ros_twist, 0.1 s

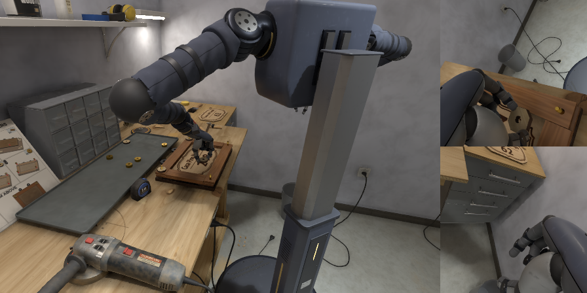R 452 -430 163, 0 0 -100, 98 19 0, 18, tips 15 24 125, 15 69 126, 6 44 74, -9 40 66, -21 39 60. L 224 257 116, 0 1 -100, -18 98 1, 17, tips 15 -25 124, 15 -69 125, 7 -45 63, -10 -42 56, -22 -41 51. Base. Camera -552 576 586, 80 -40 -45, -43 -90 4

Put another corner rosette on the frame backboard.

right_twist: {linear: {x: 0.000, y: 0.000, z: 0.000}, angular: {x: 0.00, y: 0.00, z: 0.00}}
right_gripper: {position: 0.018}
right_thumb: {thumb_x: 0.000, thumb_y: 0.000, thumb_z: 0.000}
right_index: {index_x: 0.000, index_y: 0.000, index_z: 0.000}
right_middle: {middle_x: 0.000, middle_y: 0.000, middle_z: 0.000}
right_ring: {ring_x: 0.000, ring_y: 0.000, ring_z: 0.000}
right_little: {little_x: 0.000, little_y: 0.000, little_z: 0.000}
left_twist: {linear: {x: -0.113, y: -0.055, z: -0.010}, angular: {x: -0.05, y: -0.03, z: -0.28}}
left_gripper: {position: 0.002}
left_thumb: {thumb_x: 0.000, thumb_y: 0.000, thumb_z: 0.000}
left_index: {index_x: 0.000, index_y: 0.000, index_z: 0.000}
left_middle: {middle_x: 0.000, middle_y: 0.000, middle_z: 0.000}
left_ring: {ring_x: 0.000, ring_y: 0.000, ring_z: 0.000}
left_little: {little_x: 0.000, little_y: 0.000, little_z: 0.000}
cmd_vel: {linear: {x: 0.000, y: 0.000}, angular: {z: 0.00}}
